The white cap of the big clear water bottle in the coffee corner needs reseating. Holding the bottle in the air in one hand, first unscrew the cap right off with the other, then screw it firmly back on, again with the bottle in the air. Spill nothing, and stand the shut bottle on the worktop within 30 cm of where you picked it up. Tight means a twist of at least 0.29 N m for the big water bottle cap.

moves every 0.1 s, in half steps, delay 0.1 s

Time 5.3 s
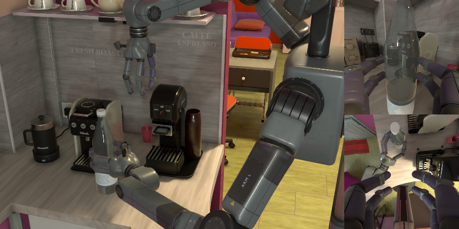C524 R473627598500600500534500594051t522465676i522535676m478535676r478465676e572549641 L436695606437500578578500563078t522548676i522451676m478451676r478548676e535678466

hold
hold
hold
Lr500472494
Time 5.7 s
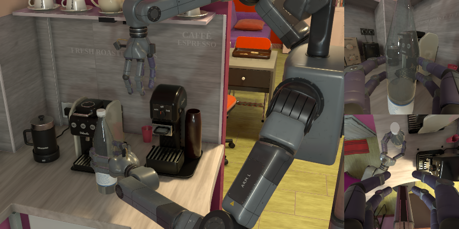C524 R473627598500600500534500594051t522465676i522535676m478535676r478465676e572549641 L436695606437500578578500563071t522545675i522454676m478455676r478545675e535678466

hold
hold
hold
L502500499
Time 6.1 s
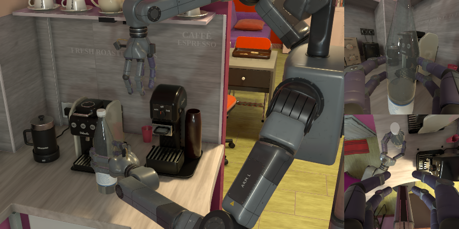C524 R473627598500600500534500594051t522465676i522535676m478535676r478465676e572549641 L436695606437500578578500563071t522545675i522455676m478455676r478545675e535678466

hold
hold
L503488498
L506474498
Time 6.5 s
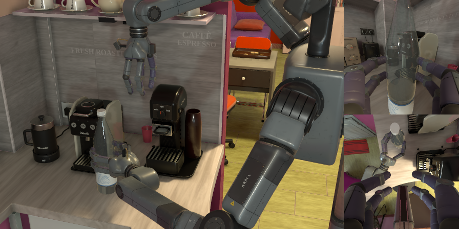C524 R473627598500600500534500594051t522465676i522535676m478535676r478465676e572549641 L436695606437500578578500563071t522545675i522455676m478455676r478545675e535678466

L518454497
L532446493
L555452490
L575456485
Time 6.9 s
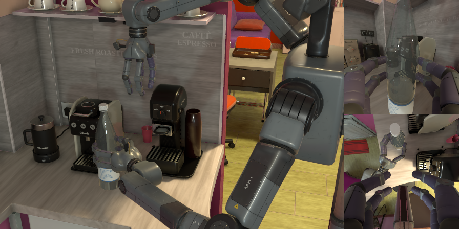C524 R473627598500600500534500594051t522465676i522535676m478535676r478465676e572549641 L439689605437501578578500563071t522545675i522455676m478455676r478545675e540679464

L584468481
L584480481503500500500
L575490485
L563494490
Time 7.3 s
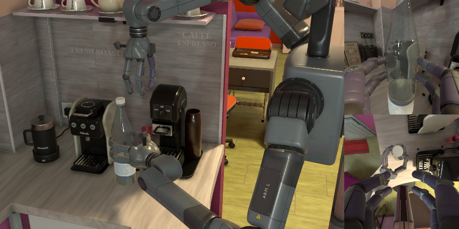C524 R473627598500600500534500594051t522465676i522535676m478535676r478465676e572549641 L458682601437501578578500563071t522545675i522455676m478455676r478545675e557684460

L547498492
L534498494
L516498498
L504498499
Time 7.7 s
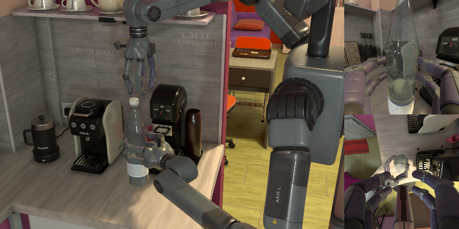C524 R473627598500600500534500594051t522465676i522535676m478535676r478465676e572549641 L469681599437500578578500563071t522545675i522455676m478455676r478545675e568685458

hold
hold
R502510499t500504500i500495500m500495500r500505500
R502522499
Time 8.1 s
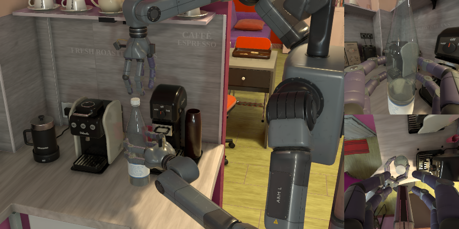C524 R473627598500600500534500594051t522465676i522535676m478535676r478465676e572549641 L469681599437500578578500563071t522545675i522455676m478455676r478545675e568685458

R500534497t500504500i500495500m500495500r500505500
R499538498t500504500i500495500m500495500r500505500e492506496
R499536498t500504500i500495500m500495500r500505500e494504495
R500530497t500504500i500495500m500495500r500505500
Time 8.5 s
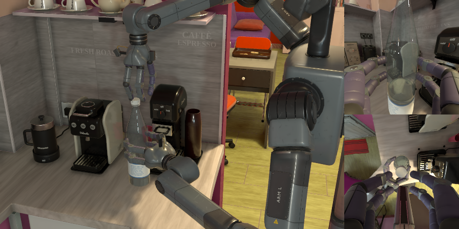C524 R473634598500600500534500594041t522470676i522529676m478529676r478470676e571550641 L469681599437500578578500563071t522545675i522455676m478455676r478545675e568685458

R504522499t500504500i500495500m500495500r500505500
R503512500t500504500i500495500m500495500r500505500
R501504502t500504500i500495500m500495500r500505500
R502502499t500501500i500499500m500495500r500505500
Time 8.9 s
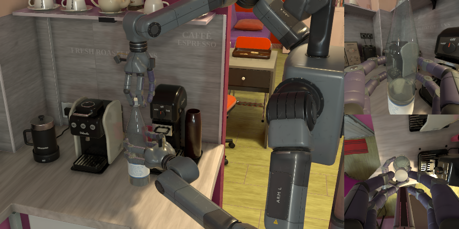C524 R473639598500600500534500594030t522475676i522524676m478523676r478477676e570551641 L469681599437500578578499563071t522545675i522455676m478455676r478545675e568685458

Rt500499500m500495500r500505500
R502500499m500495500r500505500
Rm500495500r500505500
Rm500495500r500505500
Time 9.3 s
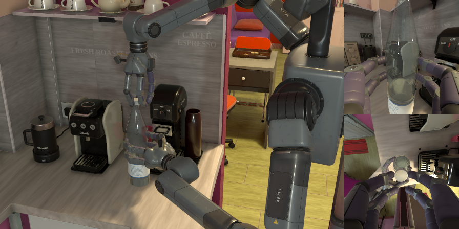C524 R473639598500600500534500594030t522475676i522524676m478518676r478482676e570551641 L469681599437500578578499563071t522545675i522455676m478455676r478545675e568685458

Rm500495500r500505500
Rm500495500r500505500
Rm500495500r500505500
Rm500495500r500505500
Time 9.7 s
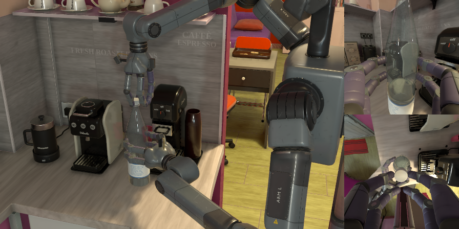C524 R473639598500600500534500594030t522474676i522524676m478512676r478488676e570551641 L469681599437500578578499563071t522545675i522455676m478455676r478545675e568685458

Rt500505499i500491498m500493497r500507497
Rt500518493i500474489m500477487r500523487
Rt500528487i500460479m500464475r500536475
Rt500531485i500457475m500461472r500539472
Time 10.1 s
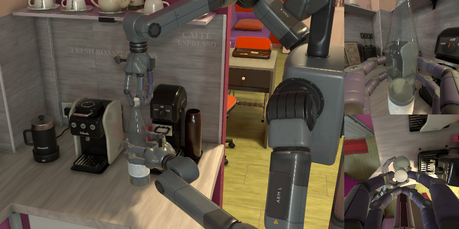C524 R473639598500600500534500594026t522476676i522521676m478507675r478493675e570551641 L469681599437500578578499563071t522545675i522455676m478455676r478545675e568685458

Ri500457476m500461473r500539473
hold
hold
R504498502500482500500
R505498506500462500500
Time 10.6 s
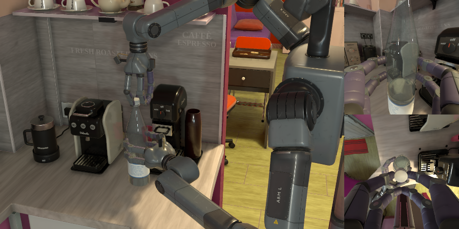C524 R473639598500600500532500595024t522477675i522521675m478506674r478494674e570551641 L469681599437500578578499563071t522545675i522455676m478455676r478545675e569685458

R501498512500442500500t500528488i500460479m500464477r500536477e499514521
R501496514500424500500t499528487i500459478m500463476r500537476e498518527
R499498516500412500500t499530486i500457476m500461474r500539474e494524532
R495498516500404500500t499527488i500460479m500464477r500536477e494528532
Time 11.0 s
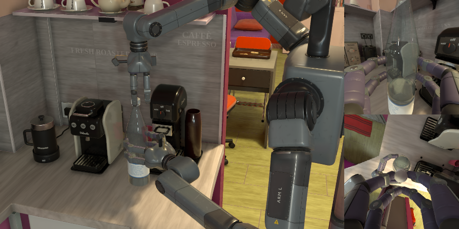C524 R473639600500600500484500599024t522477675i522521675m478506674r478494674e570555646 L469681599437500577577500563070t522545675i522455676m478455676r478545675e569686458

R492498516500400500500t500524490i500464483m500468481r500532481e492532529
R490498513500398500500t500527488i500461479m500465477r500535477e490532526
R487496510500398500500t500530486i500457476m500461473r500539473e486532518
R485496507497400500500e485532514
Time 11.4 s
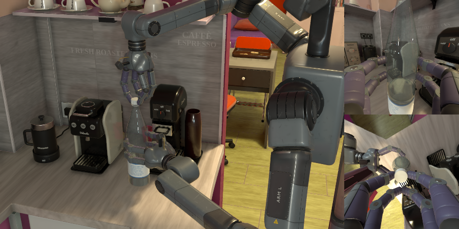C524 R471639604500600501419500559024t522477675i522521675m478506674r478494674e567561652 L469681599437500578578500563070t522545675i522455676m478455676r478545675e569685458

R484498505499400498500e485532509
R484498502500402500500e484528505
R485498497500404500500e484526502
R485496494500402500500e484526499
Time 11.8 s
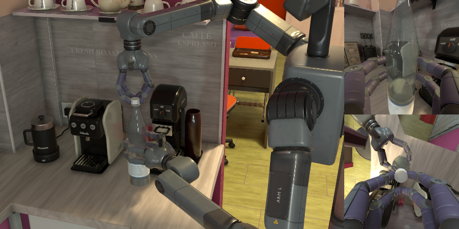C524 R467639605500600500401500487024t522478675i522521675m478506674r478494674e564568654 L469681599437500578578500563070t522545675i522455676m478455676r478545675e569685458

R485496491498400501500e485524497
R489498489498400501500e482524496
R489496486500400500500e484524495
R492496483500398500500e484520492
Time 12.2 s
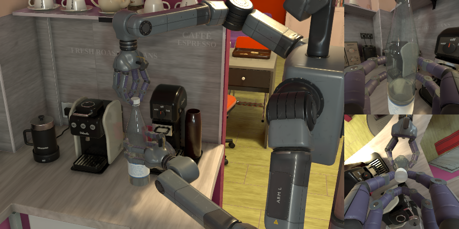C524 R464639602500600500438500422024t522478675i522521675m478506674r478494674e560574654 L469681599437500578578500563070t522545675i522455676m478455676r478545675e569686458

R497498482500398500500e488518494
R501498482500400500500e490516497
R505496481500398500500e490516497
R507496482500394500500e493516500
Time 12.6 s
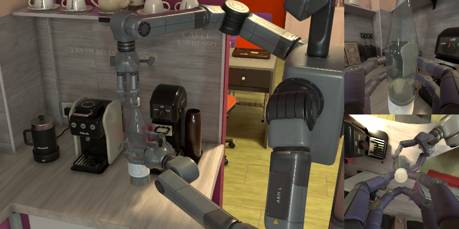C524 R463639599500600501511500401024t522478675i522521675m478506674r478494674e557579653 L469681599437500578578499563070t522545675i522455676m478455676r478545675e569685458

R509498483499394498500e496514501
R513496485499396498500e498512504
R517498487500394500500e500514510
R518496491500398500500e501514512
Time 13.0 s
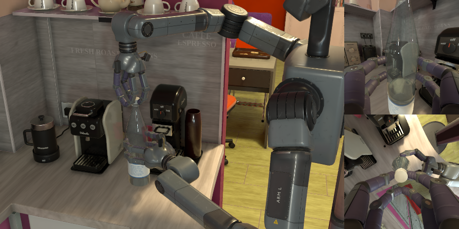C524 R465638595500600500580500440024t522478675i522521675m478506674r478494674e556582653 L469681599437500578578499563070t522545675i522455676m478455676r478545675e569685458

R518496497500410500500e504510512
R516498498500424500500
R512500499500444500500
R507496500499464498500
